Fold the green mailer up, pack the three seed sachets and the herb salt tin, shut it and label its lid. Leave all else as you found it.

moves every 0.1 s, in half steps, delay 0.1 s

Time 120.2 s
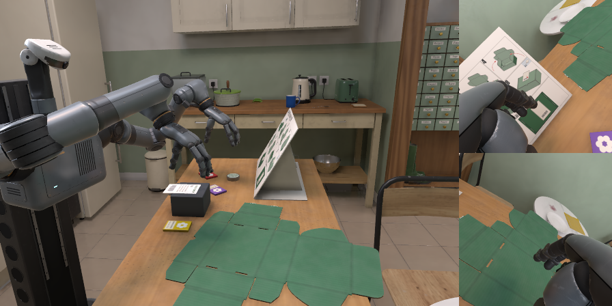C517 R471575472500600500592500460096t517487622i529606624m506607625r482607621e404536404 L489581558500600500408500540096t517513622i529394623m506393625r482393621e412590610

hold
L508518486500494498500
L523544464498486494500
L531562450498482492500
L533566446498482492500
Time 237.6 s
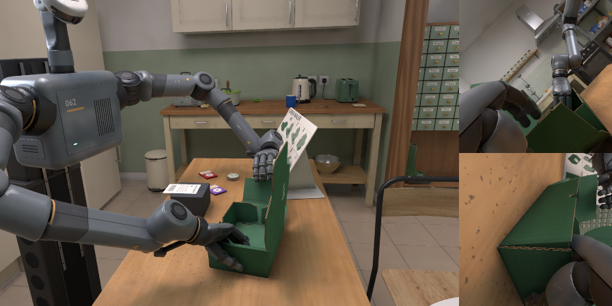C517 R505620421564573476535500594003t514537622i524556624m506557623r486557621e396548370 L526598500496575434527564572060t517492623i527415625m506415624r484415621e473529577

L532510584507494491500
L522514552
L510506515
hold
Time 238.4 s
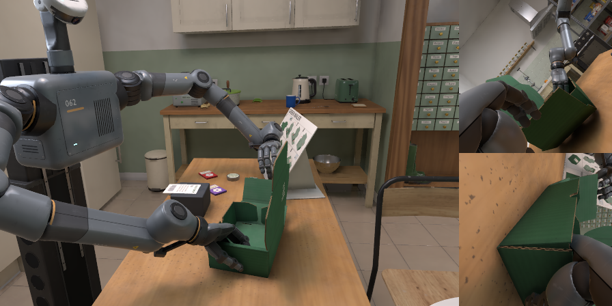C517 R505620421564573476535500594003t514537622i524556624m506557623r486557621e396549370 L532599517504578438528559576060t517492623i527415625m506415624r484415621e470527581

L482558460503496501500
L480562452503496501500
L484544453504498500500
L487514454504500500500
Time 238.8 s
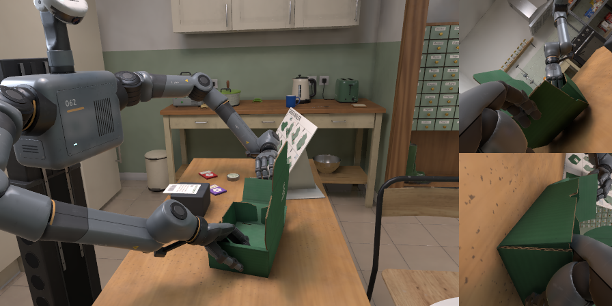C517 R505620421564573476535500594003t514537622i524556624m506557623r486558621e396549370 L528608511505579439526558577060t517492623i527415625m506415624r484415621e471531580

L487490454503502503500e506484493
L488478453502504506500e507482491
L488478453500504506500e510484488
L488482453500504506500e508490488
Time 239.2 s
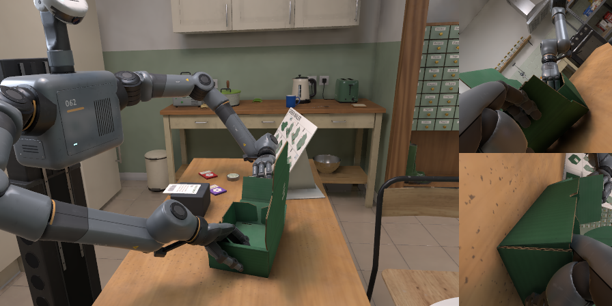C517 R505620421564573476535500594003t514537622i524556624m506557623r486557621e396549370 L525607501502580441526557578060t517492623i527415625m506415624r484415621e472529578

L488488451501506508500
L490492450499506509500
L489496449498506511500
L489500449498508511500
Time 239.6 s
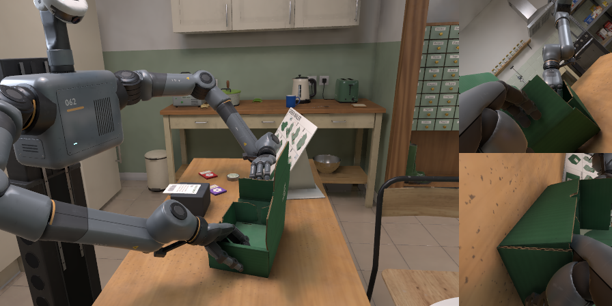C517 R505620421564573476535500594003t514537622i524556624m506557623r486557621e396549370 L522604491495580440526558577060t517492623i527416625m506415624r484415621e474528574

L489504449498508511500
L490508450497508514500
L490512452499508513500
L493520460500506506500i500498500
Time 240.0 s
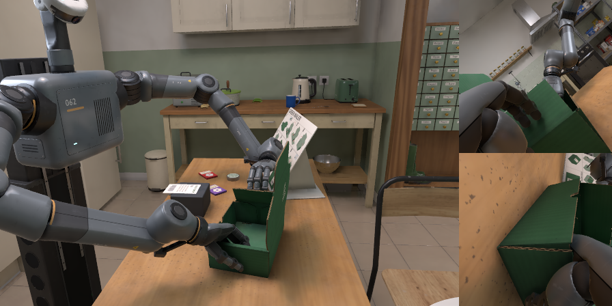C517 R505620421564573476535500594003t514537622i524556624m506557623r486557621e396549370 L519604481485578439525562574060t517492623i527416625m506415624r484415621e478532568

L493524466504502500500
L496528472506500500500
L497526475506500500500i500501500
L498520484i500501500e505500485
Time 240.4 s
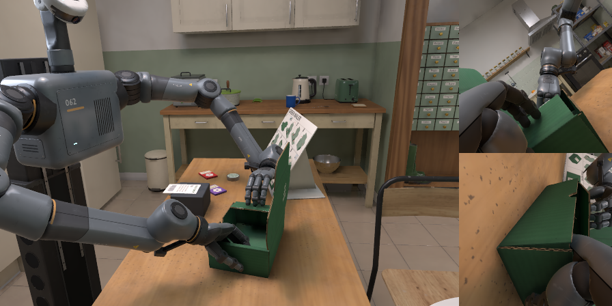C517 R505620421564573475536500593003t514537622i524556624m506557623r486557621e397548370 L517608474481579441525562575060t517492623i527414625m506415624r484415621e480535562

Le503492492
L503502497502500499500
Lm500500501
L503504497503500497500t500497500r500503500
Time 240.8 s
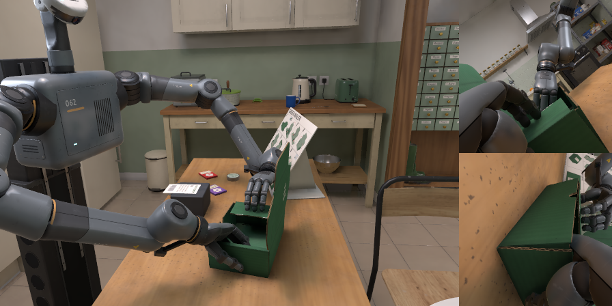C517 R505620421564573475536500593003t514537622i524556624m506557623r486558621e397548370 L516610472481580443525560576060t517492623i527415625m506414624r484415621e480535560

L503508497510494488500t500491500r501508500
L504514494519488478500t500488500r501512500
L506516493523488470500t499500500i500501500m500501499r500505500
L508516493522488468500t500497500i500506500m500502499r500499500
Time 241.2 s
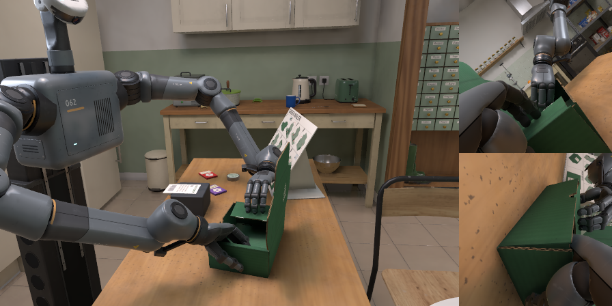C517 R505620421564573475536501593003t514537622i524556624m506557623r486557621e397548370 L517612472491585448527553581055t517486624i527415625m506414625r485422621e480532562

L508516493520488469500t500497500i499508500m500503499r500499500
L508516493518490469500t500495500i500506500m500503500
L509516496514490469500t500495499i500505500m500503500r500501500
L508518499512492470500t500495499i500505500m500503500
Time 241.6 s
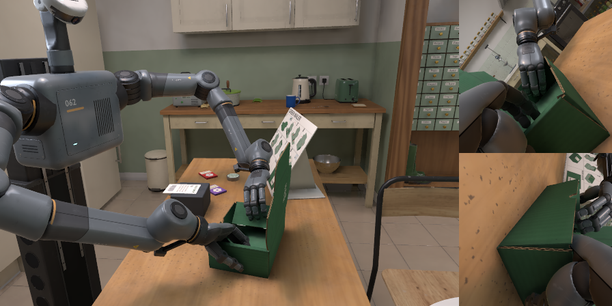C517 R505620421563573475536501593003t514537622i524556624m506557623r486557621e397548370 L518614471515591461530533589049t517483624i527419625m506417624r485422621e478528567

L508518499510494470500m500503500r500501499
L511518500506494472500t500497500i500505500m500503500r500502499
L509516501504494473500t500497500i500505500m500503500
L509514501503494473500m500503500
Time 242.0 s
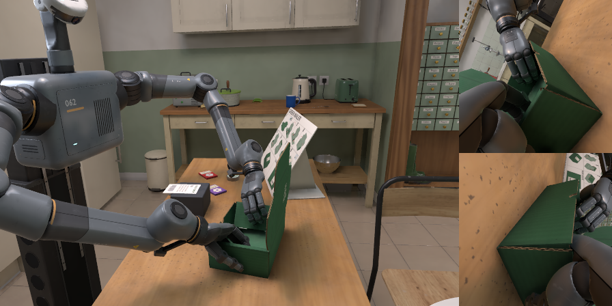C517 R505620421563573475536501593003t514537622i524556624m506557623r486557621e397549370 L520617472536588468531521593041t517478623i526421625m506420624r485423621e475532572

L508512499499496475500t500497500i500505500m500503500
L508510499497496480500t500496500i500506500m500503500
L506506500498498488500t500494499i499507499m500503500
Lt500493499i499507499m500503500
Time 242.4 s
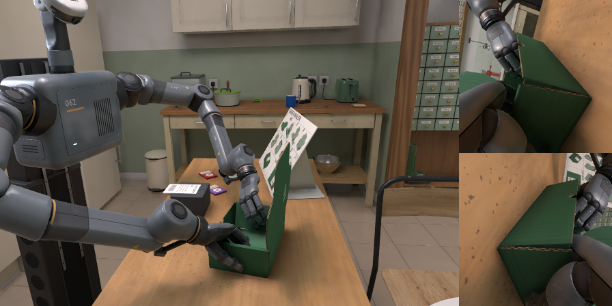C517 R505620421563573475536501593003t514537622i524556624m506557623r486557621e397549370 L522619472553580470531515594035t517475623i526424625m506424624r485424620e470543578

Lt500493499i499508499m500504500r500501500
R501502497500500500500 Lt501493499
Lt501492498i499508499m500504499
R504504500 Lt501491497i499508498m500504499r500501500
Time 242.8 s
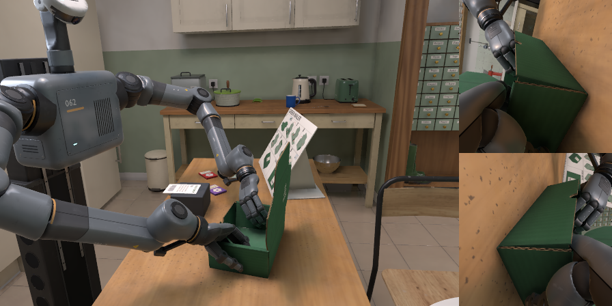C517 R504620421562574475537501593003t514537622i524556624m506557623r486557621e398547370 L522619472554578470531515594025t517470622i526429624m506428624r485425620e469544579

Lt501490497i499508498m500504499
L497498499t502489497r500502500
Lt502488497i499508499m500502500
R500508500500498494500t510538479 L499500498499500498500t502486496i499508498
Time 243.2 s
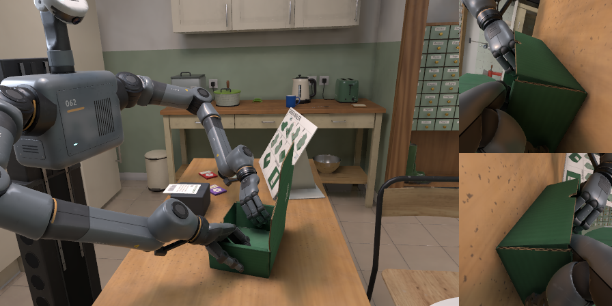C517 R505620421563574475536501593003t514537622i524555624m506557623r486557621e397548370 L523619472554578470531515594021t516469622i525432624m506432623r485426620e469544579

R501516497498498490500 L499498496t502485496i499509498m500503500r500502500
R500518496496498491500 L499500496503498492500t502484495i499511497m500504499
R500518496497498493500t508538479 L501506497509498484500t503483495m500504499r500502500
L504512499512500480500t503482494i499512497m500505499r500502500
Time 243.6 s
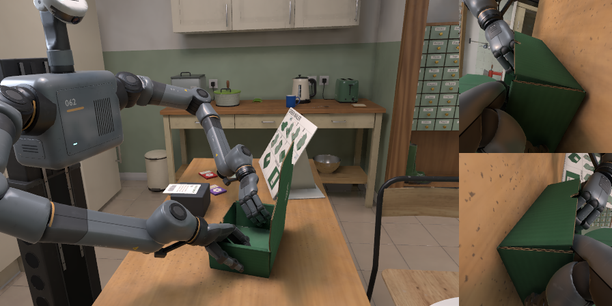C517 R505620421565572475536500593003t514536622i524555624m506557623r487557621e396550370 L522618472557577471531513594019t516468622i525432624m506433624r485428620e468545579

R500520496 L504510499514500480500t503481494i499513497r500502500
L504508500511498485500t502480493i499514497r500502500
Li499514496m500504498r500502500
Lt501482494i499513497
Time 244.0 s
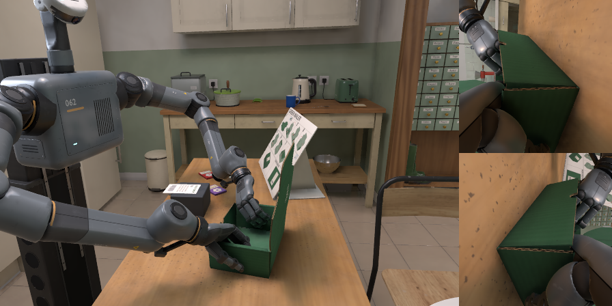C517 R505620421564573475537500593003t514536622i524555624m506557623r486557621e396549370 L522619472567571476532502595018t518468623i525432624m506434624r485430620e467549580

Lt500486496i499511498m500502499
Lt500489497i499509499m500501500r500501500
Lt501480492i499514496m500504499r500502500
L507506502t502473489i499518495m500506498r500503500
L508506503t502471488i498520494m500508498
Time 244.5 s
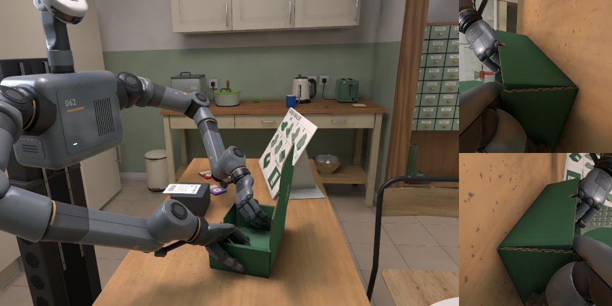C517 R505620421564573474537500593003t514537622i524555624m506557623r486557621e396549370 L522619472567571477532501595018t518468623i525432625m506435624r486433620e467549580

Lt502471487m500508497r500503499
L507504502t502471487i498520494r500503499
L505502502t503470486i498519494m500508497
hold
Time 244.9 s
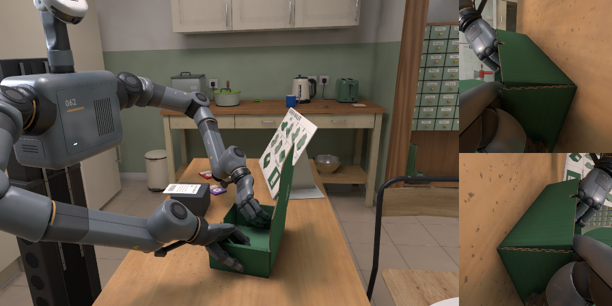C517 R505620421564573474537501593003t514536622i524555623m506557623r486557621e396549370 L523619473567571477531501595010t517464622i525437624m506437623r486436620e467549580

Lt503469485i499518494m500508498r500502500
Lt503469484m500508497
Lt504468483i499516493m500508497r500502500
L503502497t505467482i499517493m500508497r500502500
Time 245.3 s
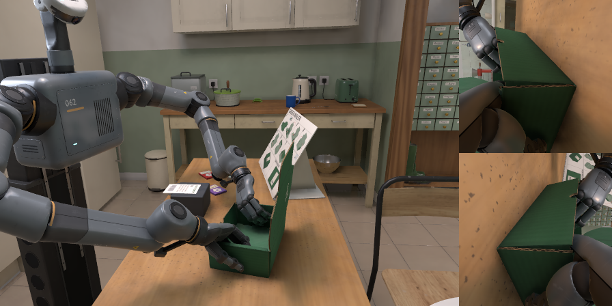C517 R505620421564572474537500593003t514536622i524555623m506557623r486557621e396550370 L523619474567571479530500595004t517461622i525441623m506440623r486438619e467548580

Lm500509497r500502500
Lt505466481i499518493r500502500
Lt505465480m500509496r500503500
L504502494
hold
Lt506464479r500504499
hold
Lt505467482i499516493
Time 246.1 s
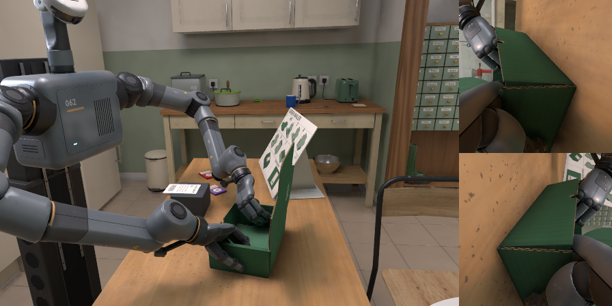C517 R505620421564572474537501593003t514536622i524555623m506557623r486557621e396550370 L523619473567571479531500595003t516461622i525442624m506441623r486441620e467548579

Lt504473487i499512495m500506498r500502499
L503504497t503479491i500508497m500504498r500501500
L503510497499502498500t502483493i500506498m500503499
L503516497t502486494i500505498m500502499
L501522497t502487495i500503499r500501500
L502526499t502488496m500501499
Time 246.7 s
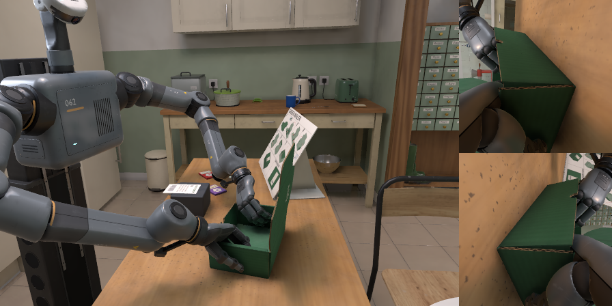C517 R505620421564573474537501593003t514536622i524555624m506557623r486557621e396550370 L523620473567571479531500595005t516462622i525442624m506441623r486440620e467548579

L502530499t502489497i500502500m500501500
L502534499i500504499
Lt503490497
Lt503490497
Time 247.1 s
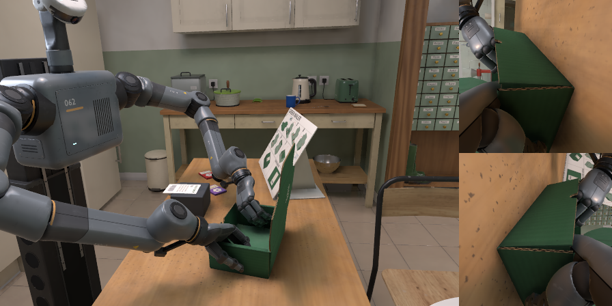C517 R505620421564573474537501593003t514536622i524555624m506557623r486557621e397549371 L523620473566572479530500595006t515463623i525442624m506441623r486441620e468548579

hold
hold
L503534501t503490497
L503538501i500503499
hold
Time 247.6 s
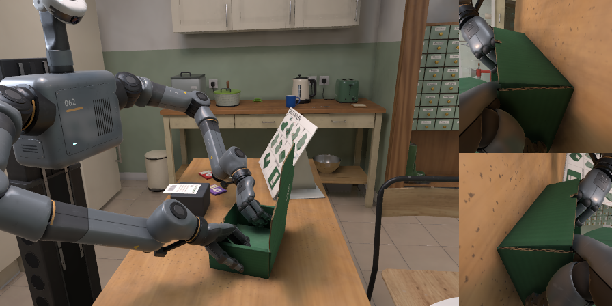C517 R505620421564573474537501593003t514536622i524555624m506557623r486557621e397549371 L523621473566572479531500595006t515464623i524442624m506441623r486441620e468548579

Lt503490497m500499500
hold
hold
L504540500m500501500
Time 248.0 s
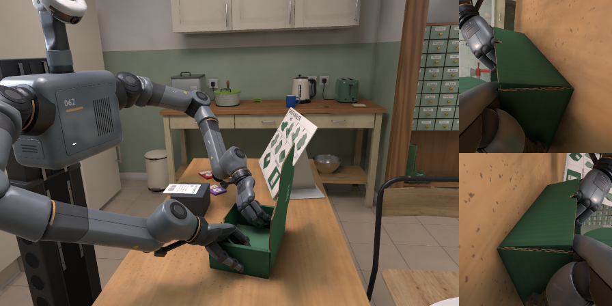C517 R505620421564573474537501593003t514536622i524555624m506557623r486557621e397549371 L523621473565573479530500595006t514464623i524442624m506440623r486441620e468548578

L504542500
L504544500
hold
L504542500
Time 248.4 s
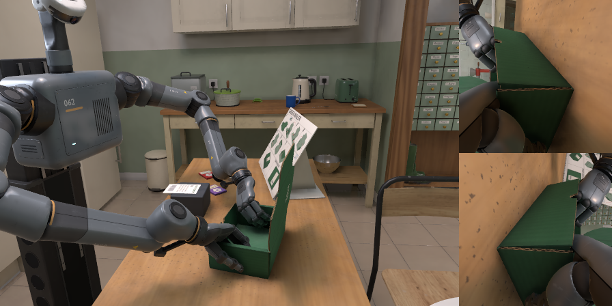C517 R505620421564573474537501593003t514536622i524555624m506557623r486557621e397549371 L523621473565573479530500595006t514464623i524442624m506441623r486441620e468547578

hold
R503518497t506530487i499484493m500493497r500496498 L504538500t503493498i500502499
R502510499500496494500t502511497i500494498m500497499r500499500 L501520497499502496500t501498500i500501500
R500504500499498496500t500499500i500501500m500501500r500501500 L500504496499500498500t500501500i500499500m500499500r500499500
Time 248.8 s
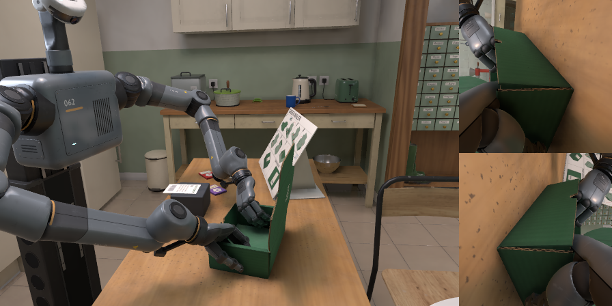C517 R505620421563573474537501593003t514536623i524556624m506557623r486558621e397549371 L523621473564574480530500595006t514464623i525442624m506441624r486441620e469547578

R500504500500498496500t500499500i500501500m500501500r500501500 L500500494t500501500i500499500m500498500r500498500
R500504500t500499500i500502500m500502500r500502500 Lt500502500i500498500m500497500r500497500
Rt500499499i500502500m500503500r500503500 L499500498499502496500t500502500i500497500m500497500r500497500
Rt501495499i501506500m500506500r499507500 Lt500506499i501494500m500494500r499494500
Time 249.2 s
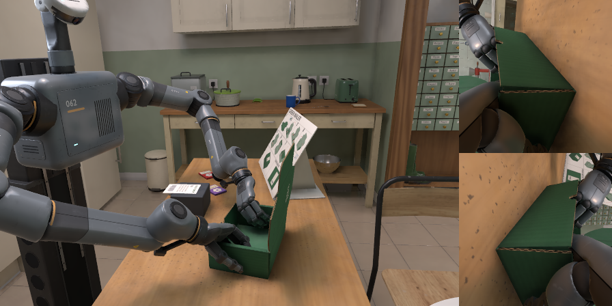C517 R505620421563573474537501593009t514533623i524558624m506559624r486559621e396549370 L522621472564574479530500595011t514467623i525440624m506439624r486439620e469546578

Rt502488500i501512501m500512501r499510500 Lt502513500i501488501m500489501r499489500
Rt503482500i502517501m500516501r499511500 Lt502518500i502483501m500484501r499485500
Rt502482501i502519501m500518501r499514500 Lt502519501i502481501m500481501r499484501
R499502498t501483501i502519500m500519500r498518500 L500498500t501518500i502480500m500481500r498482500
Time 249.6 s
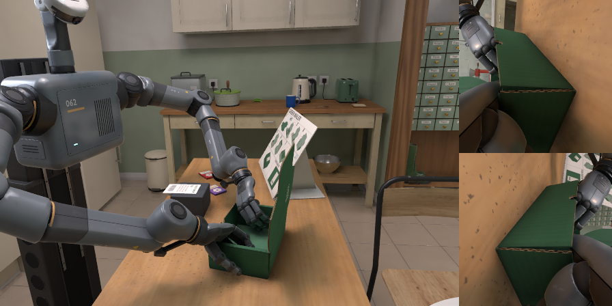C517 R505620421564573475537500593036t516520623i526572625m506572624r485570621e396549370 L522621472564574479531500595039t516481623i526426625m506425625r485426621e469547578

R499486498t500483501i502519500m500519500r499517501 L500482500t501515500i502484500m500485500r499484500
R497464499t500483500i502519500m500519500r498518500 L498462501
R494438502t501482499i501515500m500519500r498517500 L496440501
R489424504500502500500m500512500r499513499 L493422505t500502500r500498500
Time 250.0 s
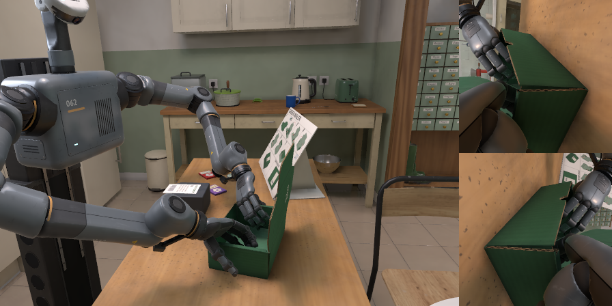C517 R504615421564572475537500593080t516499624i528596625m506596625r483592622e395547369 L522615472565573479531500595074t517498623i528408625m506408625r483408621e469543579

R483418511503508501500i501506499r499510499 L487416516501502504500
R477426518506514504500 L482422526503506507500
R477450519508516505500 L483444534505508509500
R479476517508514505500 L483470539508508510500
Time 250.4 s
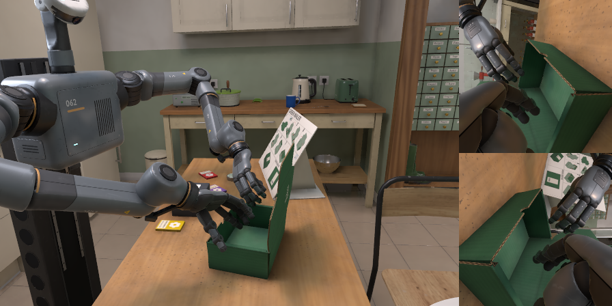C517 R500599424561574472543498590096t517490623i529603625m506605625r482604621e393535366 L519598476562576478533500594076t517499623i528407625m506407625r483407621e469525583

R482488515508514505500 L485482538508508510500
R482490515508514503500 L485482538506510510500
R484492515508514503500 L486484535506508510500
R487494511505510502500 L489488528505506509500
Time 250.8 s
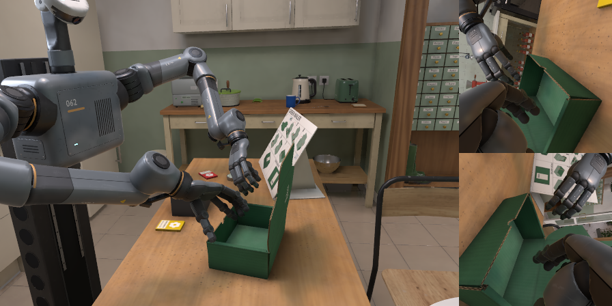C517 R496596427556578471552494585096t517489623i529603625m506605625r482604621e391535365 L515594485555581478540498592076t517499623i528407625m506407625r483407621e466506582

R489496511505508502500 L493488520505506507500
R491496510505506502500 L496486517504506505500e492484501
R493496509505506502500 L492494523507504506500e488508520
R491496510503508503500 L487504533507504508500e489504515
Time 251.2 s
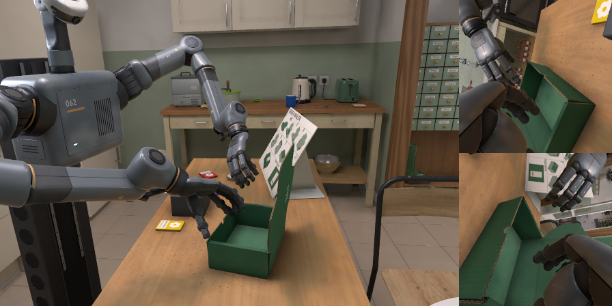C517 R493595429552580471557492581096t517489623i529603625m506605625r482604621e390537365 L513591489551583478544497590076t517499623i528407625m506407625r483407621e464496580

R491496510503508503500 L489498528505506507500e488490509
R490496508503508501500 L491490521504506505500e488492509
R488496509505508502500 L489490521505506507500e488498513
R477492519510516505500 L480488548509510514500e474502527
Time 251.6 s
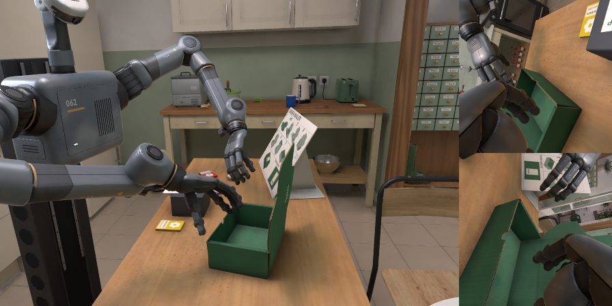C517 R491594431549582470562491578096t517489623i529603625m506605625r482604621e390538366 L511590495546586480547495588076t517499623i528407625m506407625r483407621e461496583

R468486534516526507500 L466484579514516520500e460508541
R459484544517530511500 L456490596516520524500e456516547
R458486546517532511500 L451496596516522524500e459524544
R458492546517532511500e522526513 L452508593518522523500e464528535
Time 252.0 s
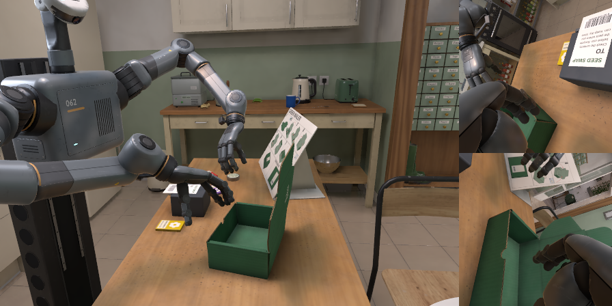C517 R484591439538588471576487563096t517489623i529603625m506605625r482604621e391541366 L503588511531593483559495581076t517499623i528407625m506407625r483407621e454498591

R461496549519532510500e528532517 L452512591518520525500e468526529
R460500552519532510500e532540522 L451514590517520523500e473522525
R458504557517532511500e535548529 L449514590517520523500e474518521
R457506561517530511500e538552537 L449514590516520524500e479514517
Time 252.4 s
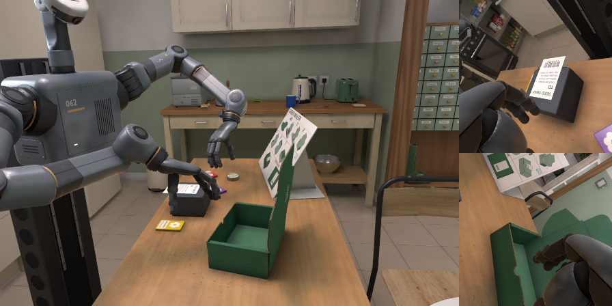C517 R474591449525594477590486541096t517489623i529603625m506605625r482604621e396548370 L491590531513599492571496570076t517499623i528407625m506407625r483407621e446503598

R458508563517530511500e540556543 L451514585515520522500e481510512
R455510562517532511500e538558550 L468510555510514515500
R457510561519532510500e534558555
R457510561518532508500e532556561 L498500501
